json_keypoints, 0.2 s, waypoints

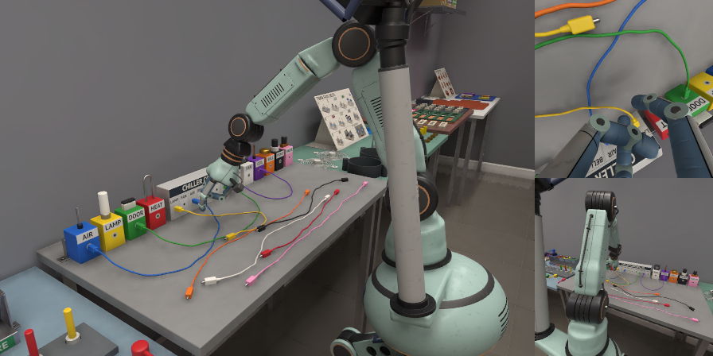R 470 182 895, 35 28 -89, 70 55 45, 29, tips 0 29 102, 17 10 146, -17 10 146. Base. Camera -253 933 1354, 53 -77 -34, -82 -57 1
{"arm": {"points": [427.2, 147.9, 1002.1, 452.3, 168.3, 884.0, 486.8, 195.3, 906.2], "thumb": [0.0, 28.6, 102.4], "index": [17.1, 9.8, 146.3], "middle": [-16.7, 9.8, 146.3]}, "base": [0.0, 0.0, 0.000]}

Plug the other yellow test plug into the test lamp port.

{"arm": {"points": [412.4, 140.0, 1000.0, 433.4, 163.3, 881.7, 462.7, 196.0, 903.4], "thumb": [0.0, 28.3, 101.6], "index": [17.1, 9.7, 146.4], "middle": [-17.5, 10.1, 145.9]}}
